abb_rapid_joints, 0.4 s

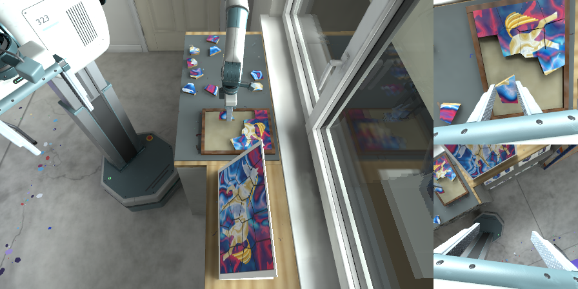R joints 130 50 -99 118 -57 98 -112, 459 -251 561, 0 0 -100, 0 -100 0, 128. L joints 79 48 -112 103 -106 63 97, 545 296 73, -1 0 -100, 59 -81 -1, 49. Torso joints 933. Base. Camera 905 -302 1004, -29 40 -87, 81 58 0
T_ROB_R: MoveAbsJ [130.4,50.1,-99.1,117.5,-57.1,97.8,-112.3], vmax, fine, tool0;
T_ROB_R: g_MoveTo 128.0;
T_ROB_L: MoveAbsJ [78.6,48.2,-111.8,103.5,-105.7,63.0,96.5], vmax, fine, tool0;
T_ROB_L: g_MoveTo 49.1;
Set_torso [933.4];
Set_base [0.0,0.0,0.0];

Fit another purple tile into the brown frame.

T_ROB_R: MoveAbsJ [130.3,50.2,-99.1,117.8,-57.2,97.6,-112.2], vmax, fine, tool0;
T_ROB_L: MoveAbsJ [77.3,33.0,-109.1,89.7,-101.9,64.2,97.8], vmax, fine, tool0;
T_ROB_L: g_MoveTo 39.3;
Set_torso [935.4];
Set_base [-0.1,0.1,0.0];
